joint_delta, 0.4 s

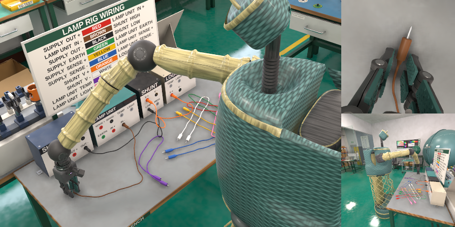R joints 102 -17 41 67 -55 -49 67, 756 289 800, 5 0 -100, 0 -100 0, 22. Torso joints 700. Base. Camera -321 911 2064, 50 -61 -62, -81 -58 -8

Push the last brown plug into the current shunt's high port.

R506502501506501501501478 B500500500
